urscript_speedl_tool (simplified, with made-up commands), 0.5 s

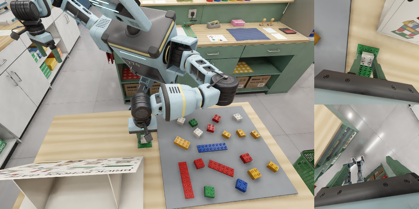R -535 405 702, 0 100 0, -87 0 49, 110. L -55 596 351, 0 100 0, -100 0 -9, 30. Base. Camera 625, 0 73 68, 100 0 0

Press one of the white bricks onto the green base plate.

right: speedl(in_tool([0.000, 0.000, 0.000, 0.00, 0.00, 0.00]), a=5)
right: rq_move(0)
left: speedl(in_tool([0.000, 0.000, -0.005, 0.00, 0.00, 0.00]), a=5)
left: rq_move(252)
set_base([0.000, 0.000, 0.000])
